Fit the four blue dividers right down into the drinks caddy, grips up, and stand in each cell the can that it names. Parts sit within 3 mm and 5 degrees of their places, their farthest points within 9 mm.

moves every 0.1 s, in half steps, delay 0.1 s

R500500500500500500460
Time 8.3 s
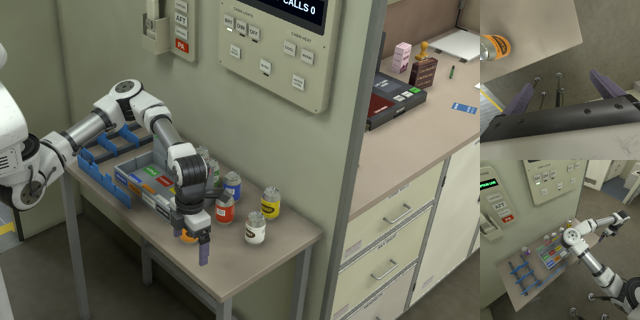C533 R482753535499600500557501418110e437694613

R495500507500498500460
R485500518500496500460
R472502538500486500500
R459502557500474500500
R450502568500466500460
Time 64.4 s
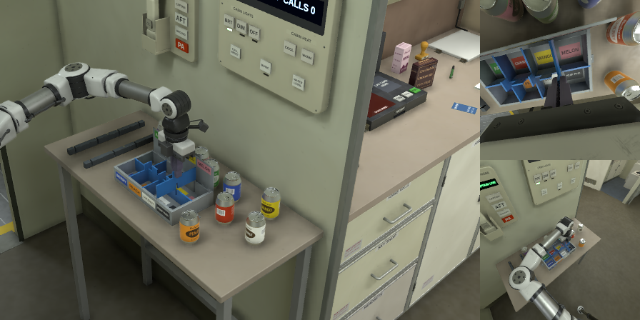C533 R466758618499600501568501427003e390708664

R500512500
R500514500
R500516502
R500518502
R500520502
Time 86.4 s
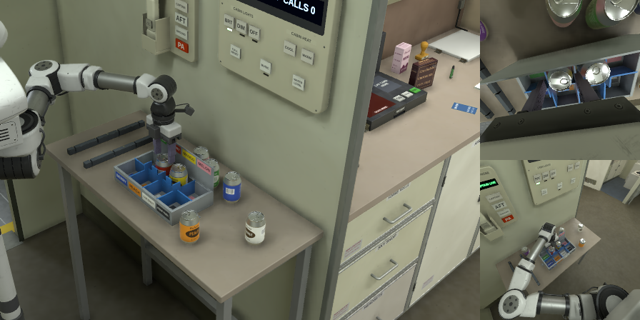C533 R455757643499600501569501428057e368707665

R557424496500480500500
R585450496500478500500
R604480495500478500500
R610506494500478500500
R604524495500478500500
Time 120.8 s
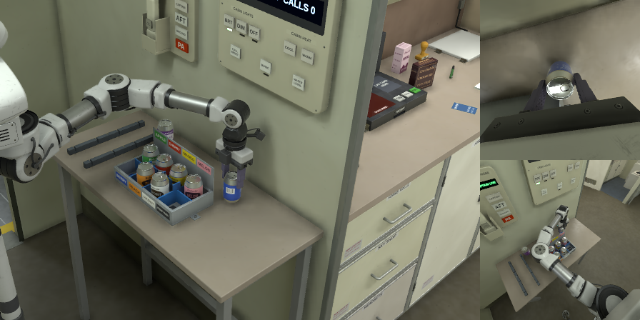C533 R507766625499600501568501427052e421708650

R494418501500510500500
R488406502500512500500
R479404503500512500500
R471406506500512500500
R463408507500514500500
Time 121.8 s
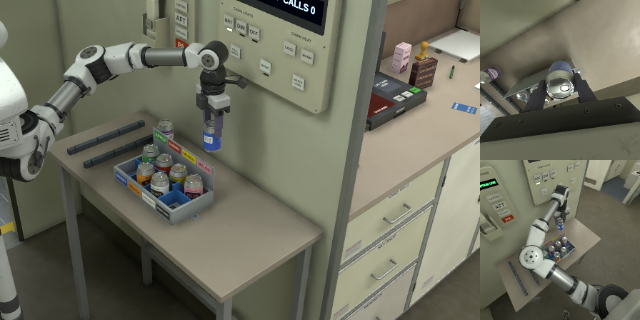C533 R489724629500600501551501414052e407689653

R404462522500514502500
R397474526500514500500
R395484527500514500500e394492519
R391494527498514502500e385486510
R391502525498514502500e388498506
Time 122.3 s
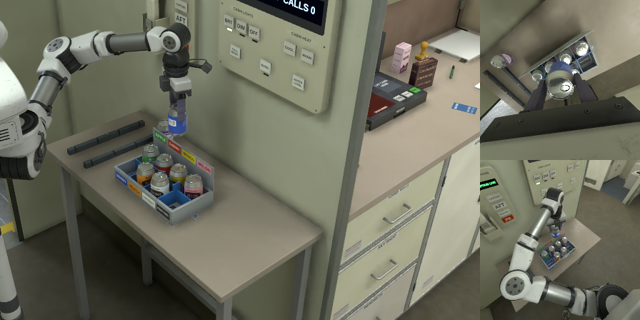C533 R463717636500600501540501408052e383686659

R398516524500514502500
R404530524500514502500e397518499
R416546522500514502500e400514492
R427556518500514500500e412524491
R444568512500512500500e436544499
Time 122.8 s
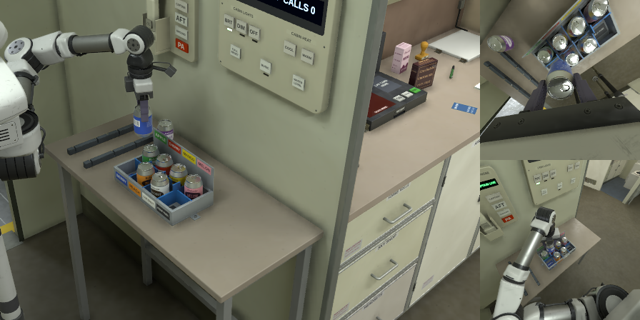C533 R438724642499600501528501404052e356688660

R460574510500510500500e451548501
R475576506500510502500
R483572504500510502500
R492558503500508500500
R496540501
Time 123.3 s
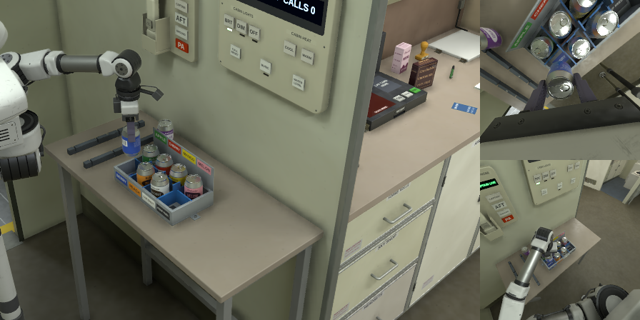C533 R430743644499600501518501402052e344700660

R500520500
R500506500
hold
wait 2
R500508498
R500522498
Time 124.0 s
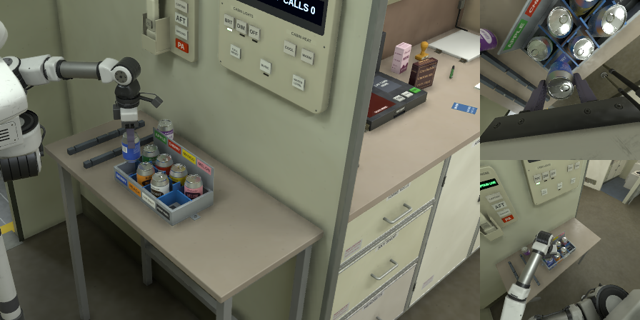C533 R430747644499600501517501402052e343703660

R500542498
R500556498
R498562498
R500560500
R500548500
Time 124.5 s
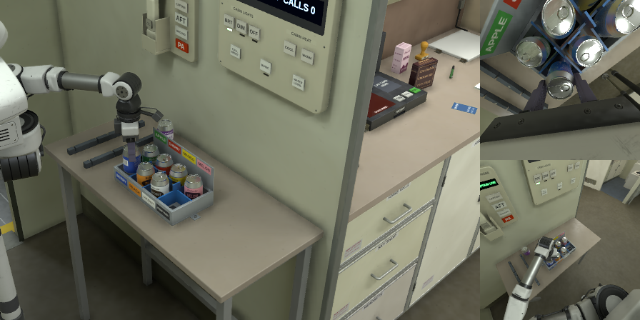C533 R430760643499600501517501402052e342709661

R500534500500500500510
R498516500500500500509
R498506500
hold
hold
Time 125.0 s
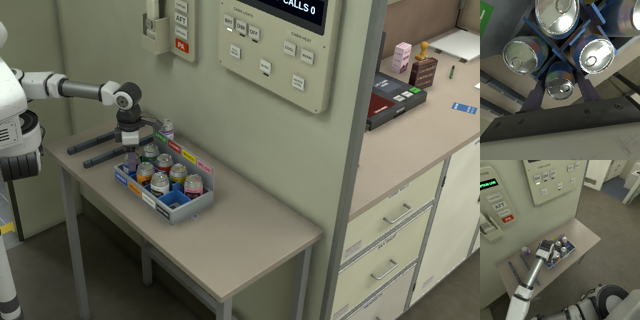C533 R430767643499600501517501402061e342713661

hold
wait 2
R500488500
R500472500
R500446500
R500428500500500500524
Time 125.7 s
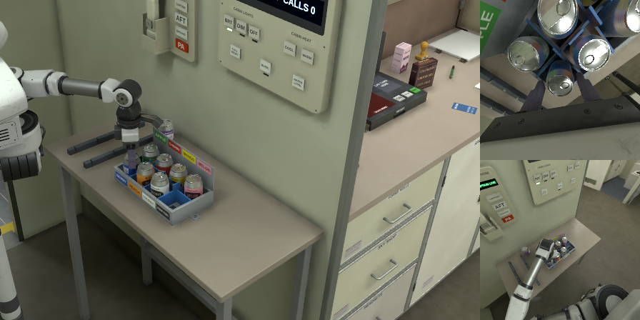C533 R430763643499600501517501402061e342712661

R498416498
R495412493
R488412486
R477416478
R462436466
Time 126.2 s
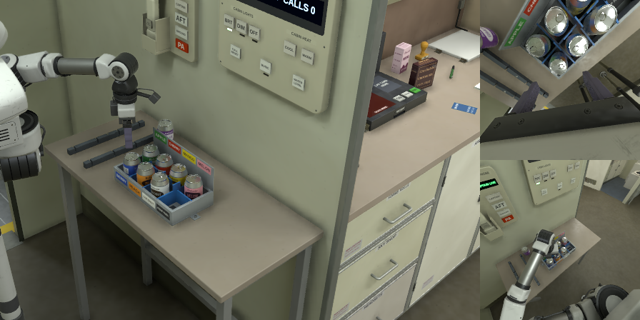C533 R428741641500600501517501402085e342701659

R450464454
R454500457
R464528467
R481538481
R491534493e488512496
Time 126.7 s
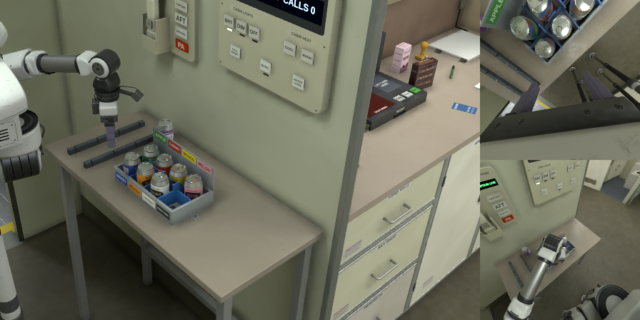C533 R417738632500600501517501402085e334699656

R498520498
hold
hold
hold
hold
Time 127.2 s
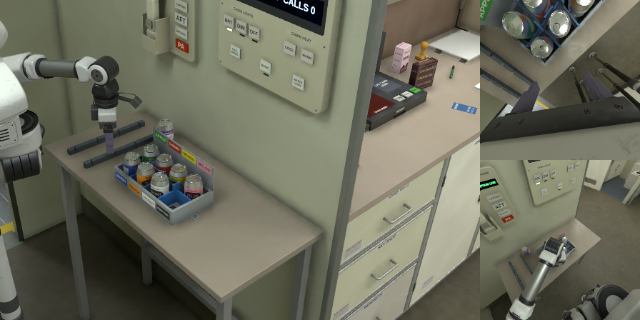C533 R417741631499600501517501402085e332701655

hold
hold
hold
hold
